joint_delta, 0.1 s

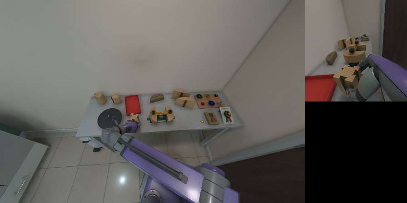R joints -80 78 39 126 99 -9, 321 446 88, 71 22 -67, 30 -95 0, 51, tips 16 13 122, 21 79 123, 4 79 123, -13 73 119, -28 75 107. Torso joints 616. Base. Camera 26 198 789, 58 20 -79, 33 -94 0

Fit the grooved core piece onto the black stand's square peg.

R501528492493482488485t501522495i499486498m500489498r500499500l500498501 B500500500
